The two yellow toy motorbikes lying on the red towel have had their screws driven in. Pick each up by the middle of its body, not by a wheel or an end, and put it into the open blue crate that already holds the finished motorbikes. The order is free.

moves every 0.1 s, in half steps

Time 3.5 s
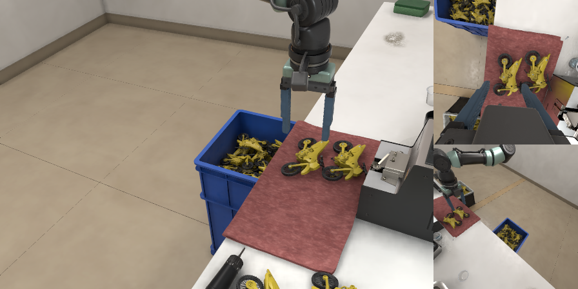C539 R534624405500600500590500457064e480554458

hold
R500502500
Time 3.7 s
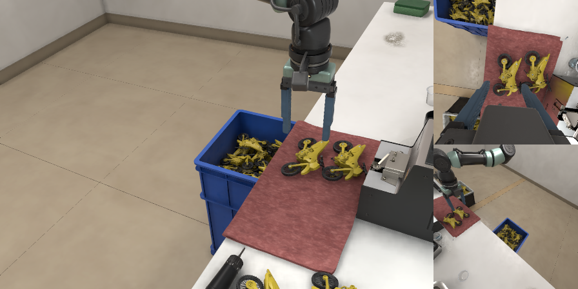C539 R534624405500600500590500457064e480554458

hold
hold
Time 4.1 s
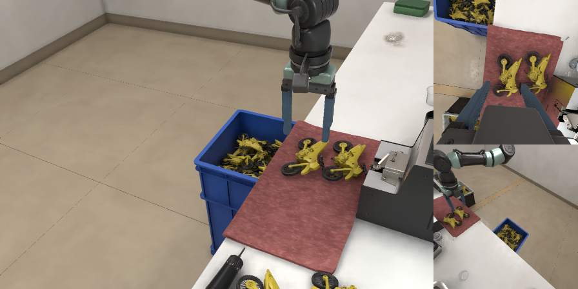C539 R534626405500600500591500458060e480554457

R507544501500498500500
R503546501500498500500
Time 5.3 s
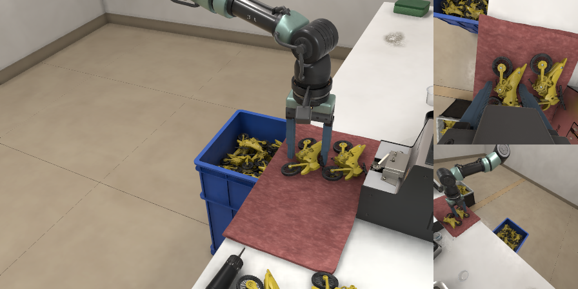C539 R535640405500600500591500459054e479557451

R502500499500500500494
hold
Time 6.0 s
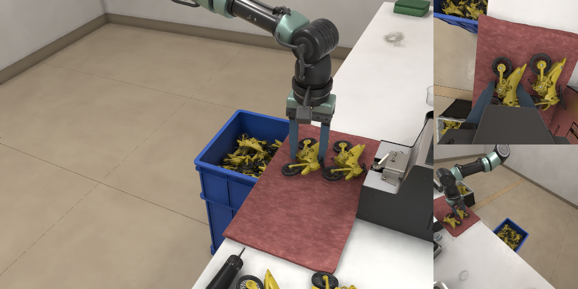C539 R535640405500600500591500459044e479557451

hold
hold
R498494501
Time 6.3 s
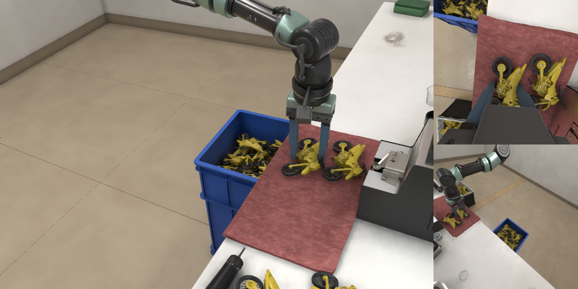C539 R535640405500600500591500459044e479557451

R496486502
R496480500
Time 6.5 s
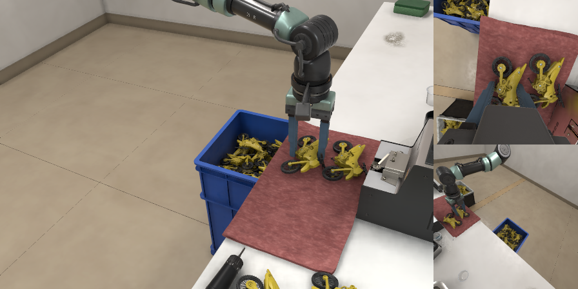C539 R535638406500600500591500459044e478557452

R495476498e505492513
R495472498
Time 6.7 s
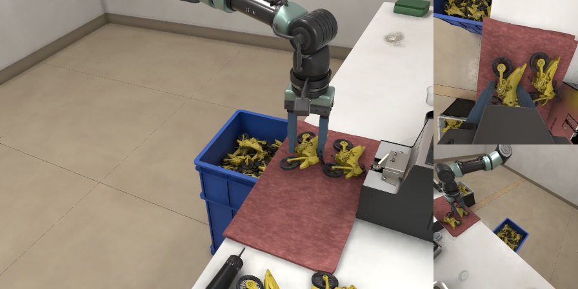C539 R534635405500600500591500459044e479557454

R493468499
R493462499
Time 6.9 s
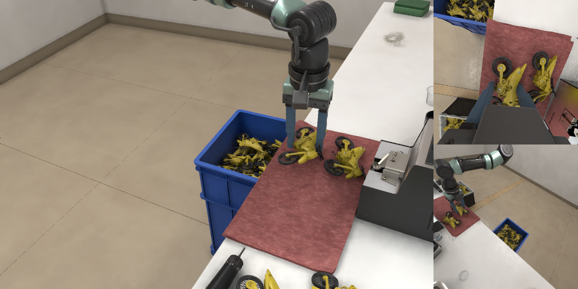C539 R533631405500600500591500459044e479556455

R493456499
R490454497
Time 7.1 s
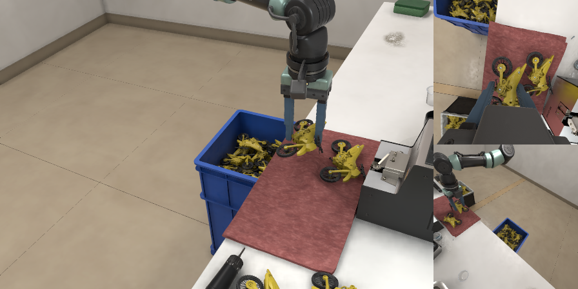C539 R532626405500600500591500459044e479556457

R490456497
R494472500
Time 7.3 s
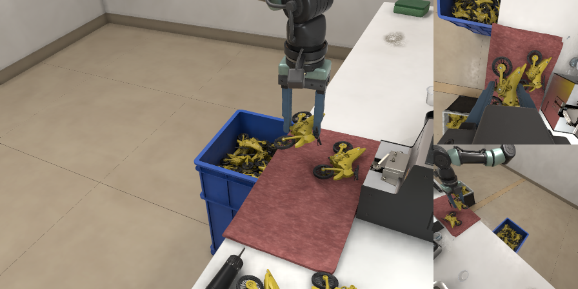C539 R532622405500600500591500459044e479555458

hold
hold
hold
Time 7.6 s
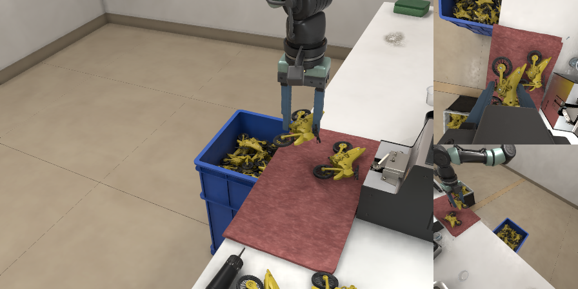C539 R531621405500600500591500459044e479555459

hold
R495500530
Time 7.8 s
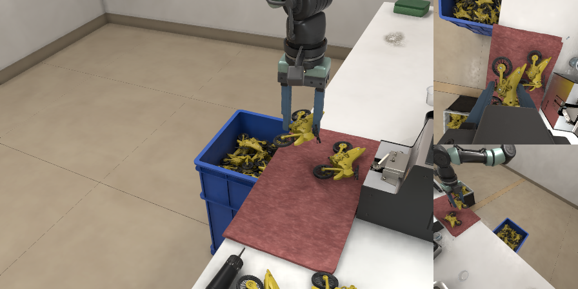C539 R531621406500600500591500459044e479555459

R487502564501504502500e477506550
R482506583503514501500e469504562
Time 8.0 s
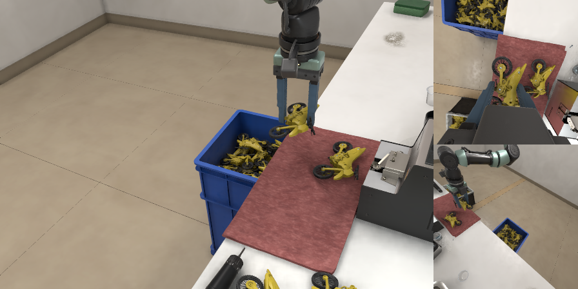C539 R530622414500600501590501456044e476556464

R480508594505524502500e465504562
R478512595505528502500e461502559
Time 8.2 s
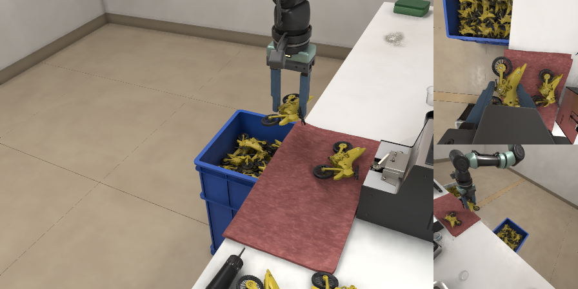C539 R527623425499600502585502448044e472556471

R479514597505528502500e461500557
R481518596505528502500e462496554
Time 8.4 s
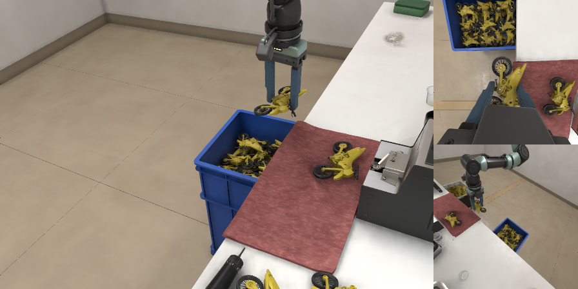C539 R525624436499600504579503439044e468557478

R480524594505528502500e462494550
R481528592505528502500e460494544
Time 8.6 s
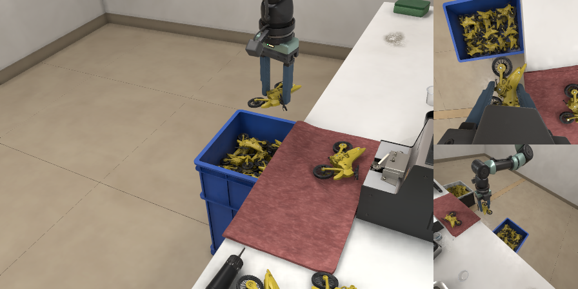C539 R523627446499600506572505430044e463556484

R481530592507528501500e460494540
R483536591507528501500e463492537
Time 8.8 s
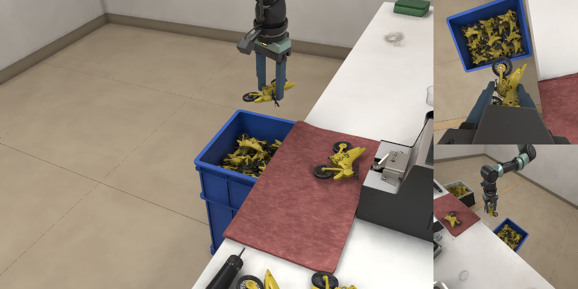C539 R521631456500600509564507423044e459555488

R482540589504528500500e465492531
R483544587504528500500e466494529
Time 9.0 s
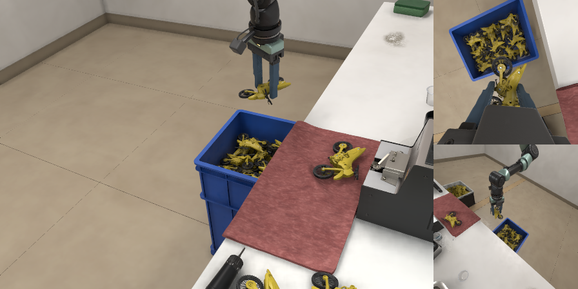C539 R520635464500600510557508418044e455554492

R484548582505528502500e472494522
R483550576505526502500e478496515
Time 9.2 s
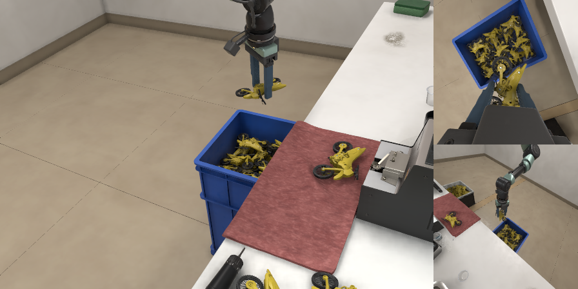C539 R518641475501599512546510412044e452554495

R486548571504524500500
R489542558504516500500
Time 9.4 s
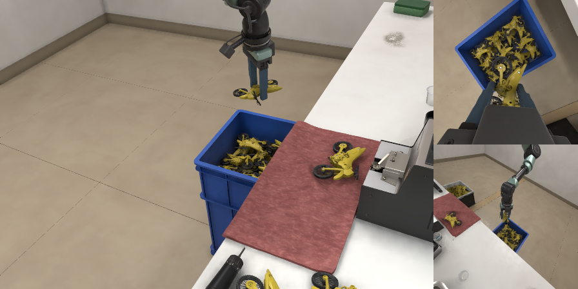C539 R516647483502599514538512408044e450554496

R492534544502508499500
R495520524
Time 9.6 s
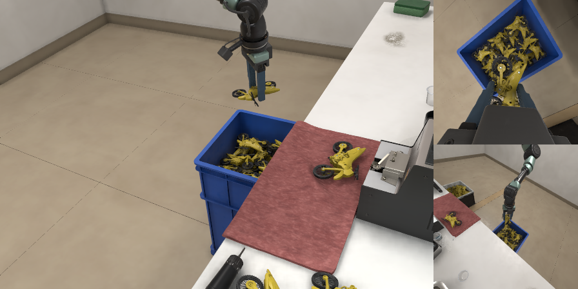C539 R516650487503599514536512407044e449554496

R499506507
hold
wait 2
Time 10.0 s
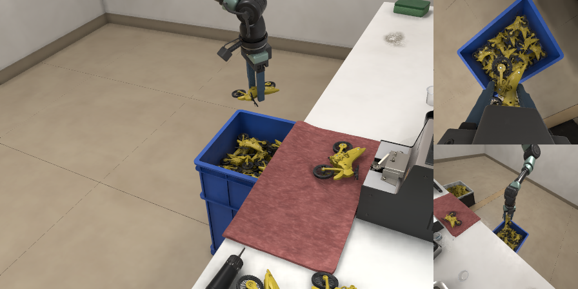C539 R516650487503599514536512408044e448555496

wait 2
R499500498
hold
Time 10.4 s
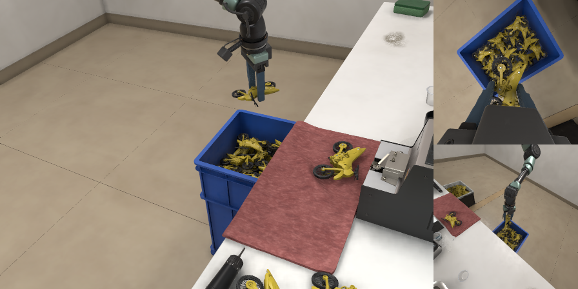C539 R516650487503599514536512408044e448555496

R500500500
hold
hold
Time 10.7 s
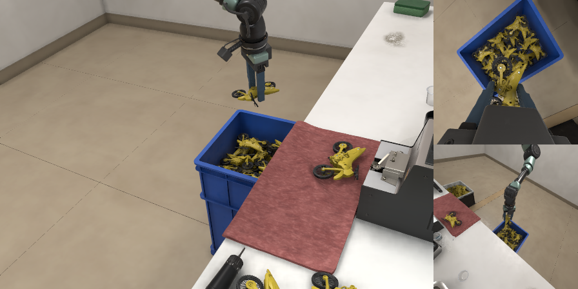C539 R516650487503599514536512408044e448555496

R500506500
R500516500e503512501
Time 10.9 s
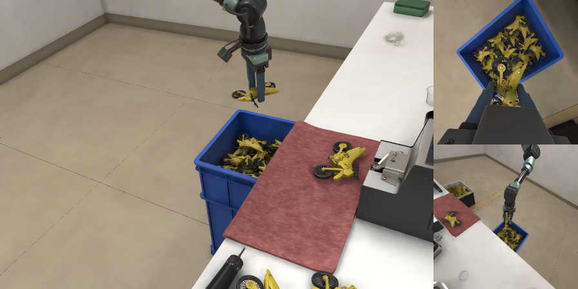C539 R516651487503599514536512408044e448555496

R500526500e503526503
R500534500e501536502
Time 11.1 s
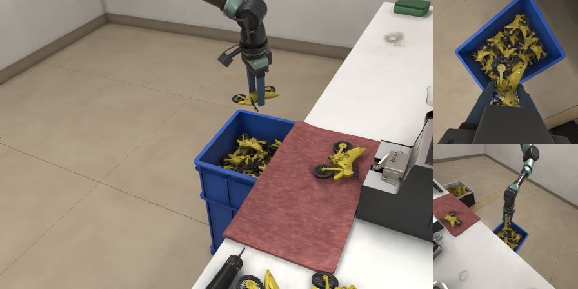C539 R516655487503599514536512408044e449558496

R500542500e501542497
R500550500e504544494
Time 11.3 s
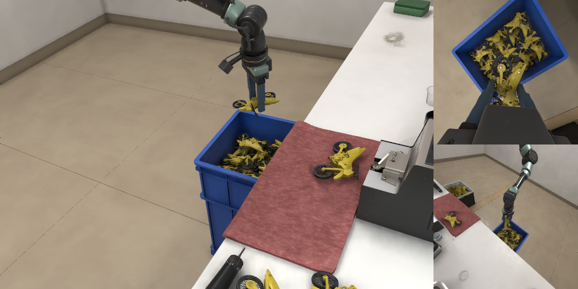C539 R516660487503599514536512408044e449562496

R500546500e503542497
R500540500e502540499
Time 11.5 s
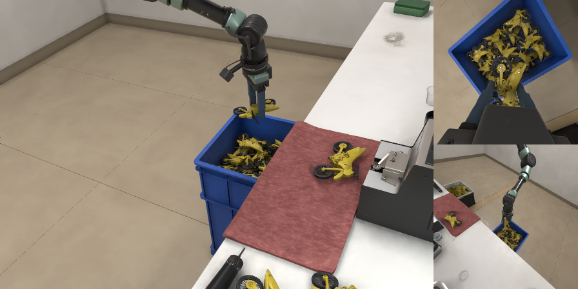C539 R516665487503599514536512408044e449567495

R500538500e500540500
R500536500e500538500
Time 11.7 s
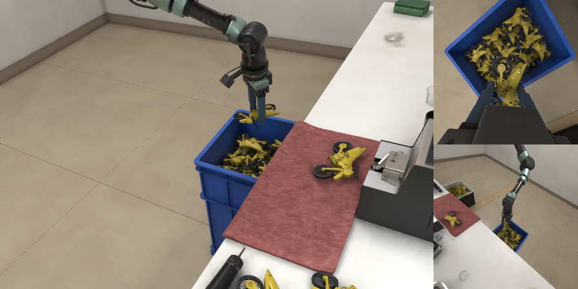C539 R516670487503599514536512408044e449571495

R500534500e500536500
R500534500e501536502
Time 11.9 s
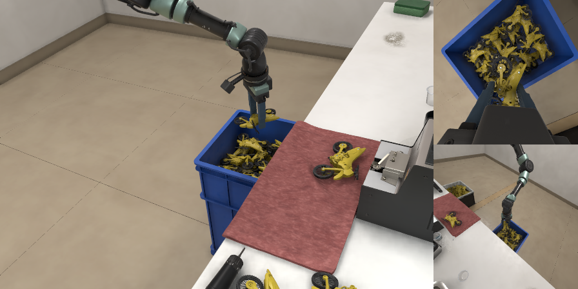C539 R516674487503599514536512408044e449575495

R500538500e501540502
R500540500e500542500
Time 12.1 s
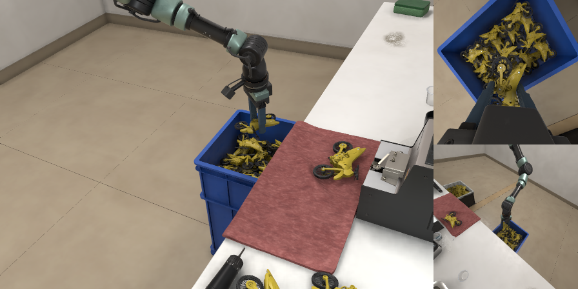C539 R516678487503599514536512408044e449580495

R500542500e502542499
R500542500e502540499
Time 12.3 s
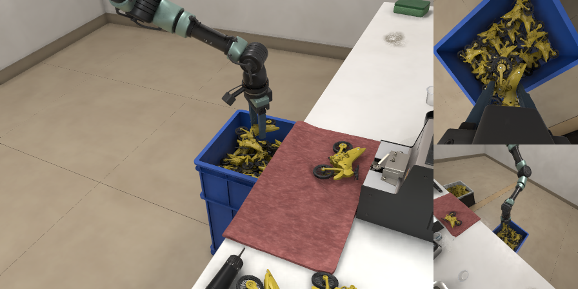C539 R516683487503599514536512408044e449585495

R500540500e502540499
R500538500e500540500
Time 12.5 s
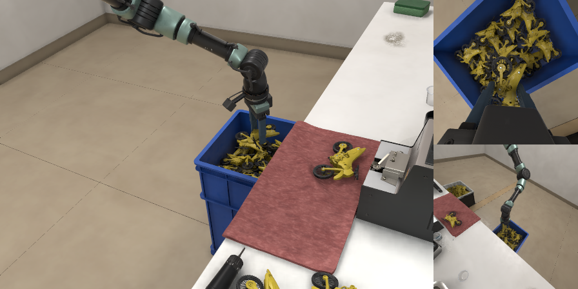C539 R516687487503599514536512408044e449589495

R500536500e500540500
R500536500e500538500
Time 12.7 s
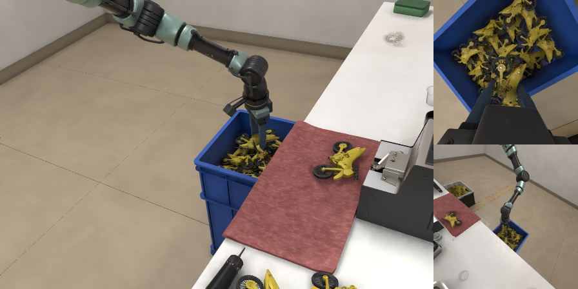C539 R516691487503599514536512408044e449593495

R500536500e500536500
R500536500e500536500
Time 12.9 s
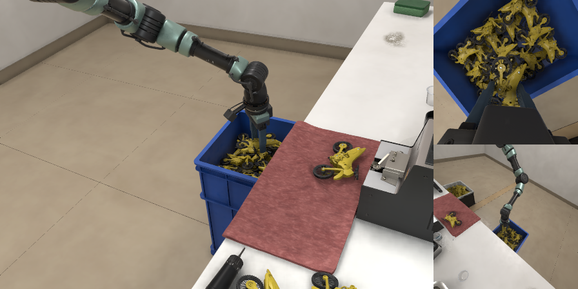C539 R516696487503599514536512408044e449598495

R500536500e501536502
R500532500e500536504
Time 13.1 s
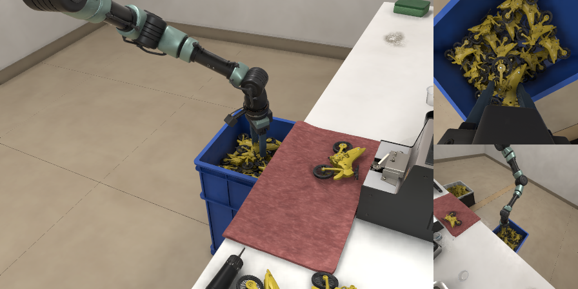C539 R516700487503599514536512408044e449602495

R500520500e498530505
R500510500e499516503
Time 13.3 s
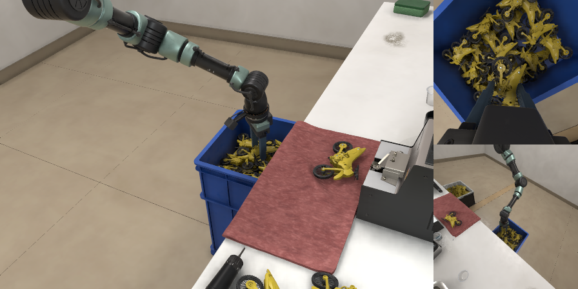C539 R516701487503599514536512408044e448605496

hold
hold
hold
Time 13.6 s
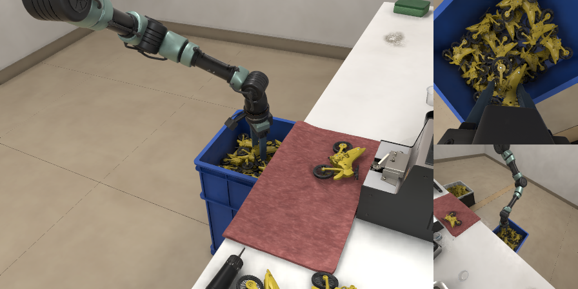C539 R516701487503599514536512408044e449605496

hold
R504530500500494500500
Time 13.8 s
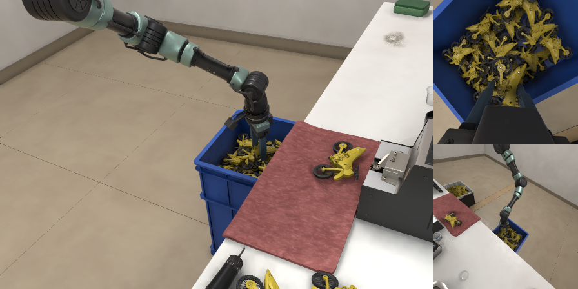C539 R516702487503599514537512408044e449606496

R509558501500486500500
R511570500500484500500
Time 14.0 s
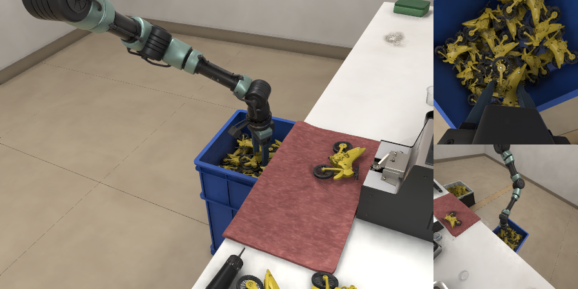C539 R517710487501599514542512410044e451608492

R509568501499484498500
R504562500499490498500
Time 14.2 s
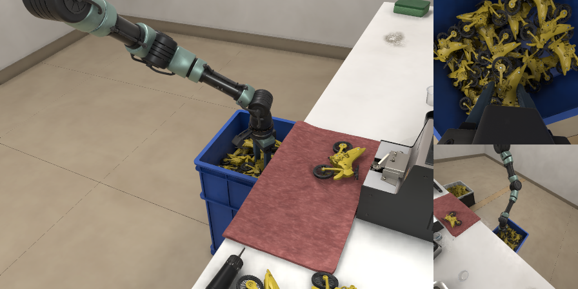C539 R518717487501599513547511413044e455611487

R501552502499496498500
R500538500
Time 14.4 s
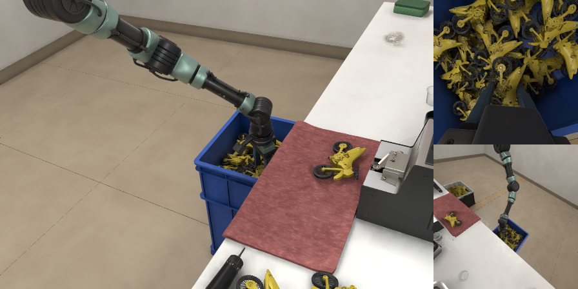C539 R518723488501599513548511413044e457613482

R502528499
R500516500
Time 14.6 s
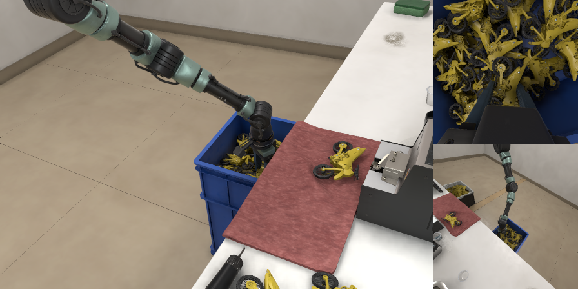C539 R518725487501599513548511413044e459614479

hold
R499500503503498501500
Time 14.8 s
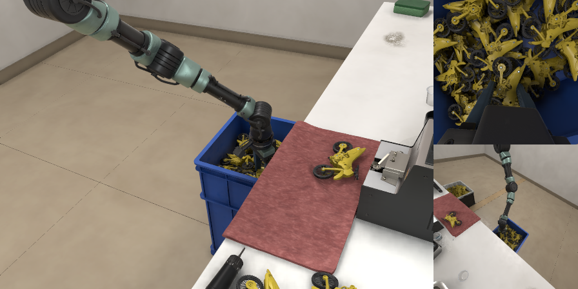C539 R518725487501599513548511413044e459614479

hold
hold
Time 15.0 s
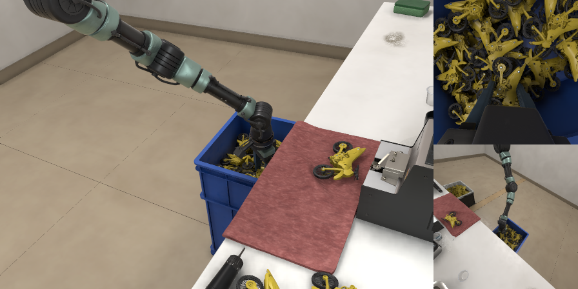C539 R518725487501599514549512413044e459614479

R500502500500500500523
hold
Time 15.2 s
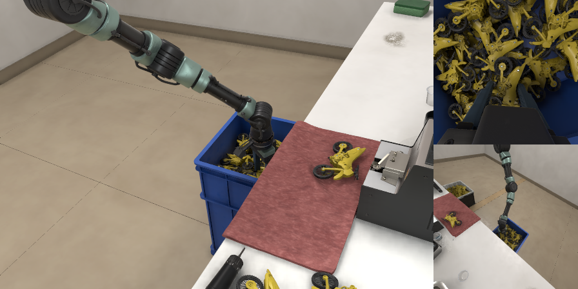C539 R518725487501599513549511413056e459614479

hold
hold
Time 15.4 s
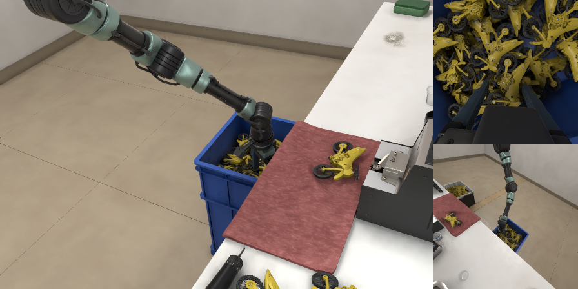C539 R518726487501599514549511413067e459614479

hold
hold
R503466501e485486532
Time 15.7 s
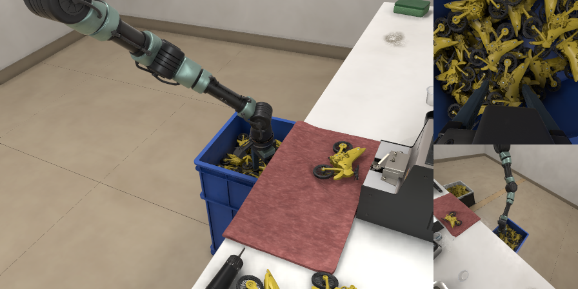C539 R518726487501599514549511413067e459614478

R503430501e470476558
R500410500e463470563
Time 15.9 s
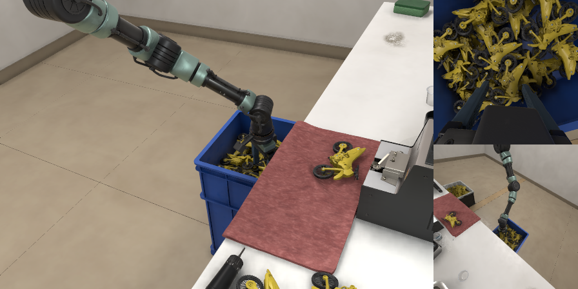C539 R518718488501599514549511413067e456612485

R499400498e467468557
R499394498498496501500e471466551
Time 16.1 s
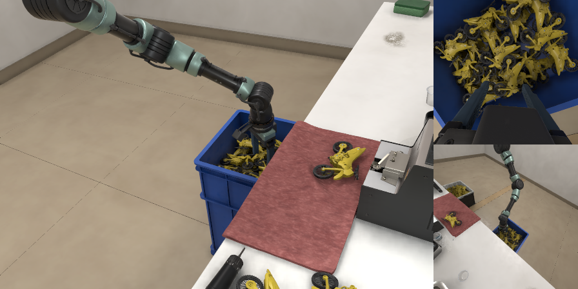C539 R518707487501599514549511413067e452608492

R501392497497492499500e477464544
R502392495497486499500e482466535
